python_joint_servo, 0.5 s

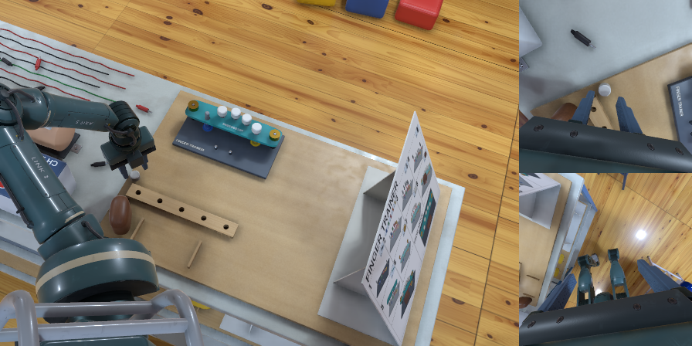R joints 118 37 -88 118 -61 96 -98, 335 -109 328, 0 0 -100, 0 -100 0, 110. L joints 44 122 -91 110 -78 44 -94, 145 589 59, 1 1 -100, 97 24 1, 40. Torso joints 356. Base. Camera 150 -115 1217, 21 45 -87, 95 -31 7
right.servo_j([2.062, 0.652, -1.536, 2.052, -1.067, 1.677, -1.706])
right.gripper.move(0.110)
left.servo_j([0.774, 2.134, -1.589, 1.913, -1.366, 0.773, -1.638])
left.gripper.move(0.040)
torso.move(0.356)
base.move(0.000, 0.000, 0.000)

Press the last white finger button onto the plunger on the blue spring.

right.servo_j([2.062, 0.651, -1.537, 2.051, -1.067, 1.677, -1.705])
left.servo_j([0.770, 2.110, -1.619, 1.895, -1.371, 0.744, -1.644])
